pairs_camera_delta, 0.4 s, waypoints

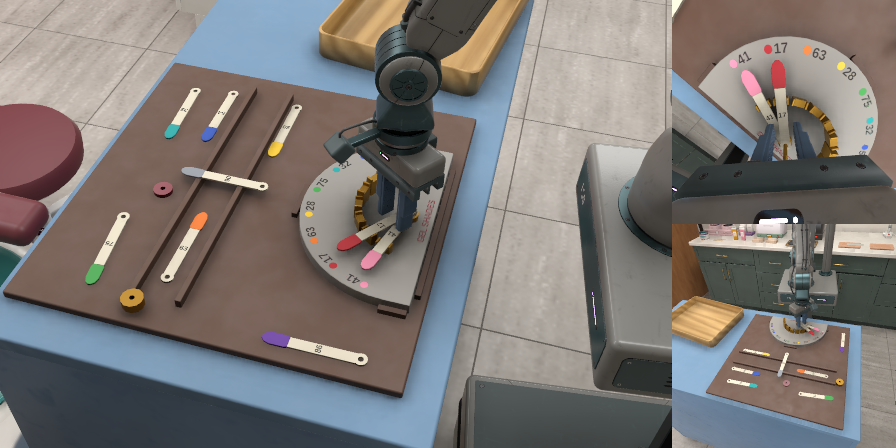R 75 -15 1031, -1 70 71, -59 -58 56, 26. Camera 1657, 2 -70 -71

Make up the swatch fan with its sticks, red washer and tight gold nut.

position x=+0 y=-7 z=-8 rotation rx=+0.0 ry=+0.2 rz=+0.2 grip=+2
